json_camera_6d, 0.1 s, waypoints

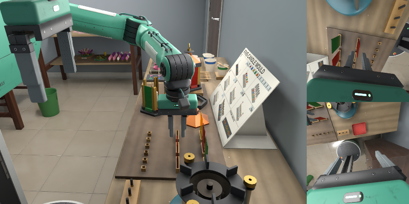R -159 -39 401, 3 89 45, -7 46 -89, 110. L 73 93 755, 4 89 45, -100 0 9, 24. Base. Camera 575, -3 -89 -45
{"right": {"position": [-0.159, -0.039, 0.401], "rotation": [0.997, 0.003, -0.079, -0.071, 0.456, -0.887], "gripper": 0.110}, "left": {"position": [0.073, 0.093, 0.755], "rotation": [-0.084, 0.449, -0.890, -0.996, 0.002, 0.095], "gripper": 0.024}, "base": [0.000, 0.000, 0.000]}

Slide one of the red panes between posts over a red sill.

{"right": {"position": [-0.159, -0.039, 0.401], "rotation": [0.997, 0.002, -0.079, -0.071, 0.455, -0.888], "gripper": 0.110}, "left": {"position": [0.074, 0.111, 0.764], "rotation": [-0.095, 0.454, -0.886, -0.994, 0.000, 0.107], "gripper": 0.024}, "base": [0.000, 0.000, 0.000]}
